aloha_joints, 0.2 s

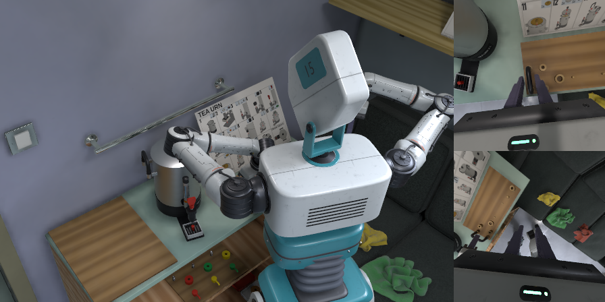R joints 103 58 -82 120 -74 103 -78, 370 -241 289, 0 0 -100, -61 -79 0, 32. L joints 87 23 -107 117 -116 85 -55, 403 92 85, 27 14 -95, 45 -89 0, 29. Torso joints 366. Base. Camera -824 520 1384, 73 -21 -65, -26 -97 1
[1.524, 0.404, -1.864, 2.045, -2.020, 1.491, -0.963, 0.23, 1.800, 1.016, -1.427, 2.092, -1.291, 1.799, -1.370, 0.25, 0.366, 0.000, 0.000, 0.000]

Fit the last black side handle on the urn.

[1.520, 0.405, -1.868, 2.044, -2.026, 1.486, -0.963, 0.23, 1.800, 1.016, -1.427, 2.092, -1.291, 1.799, -1.370, 0.25, 0.366, 0.000, 0.000, 0.000]
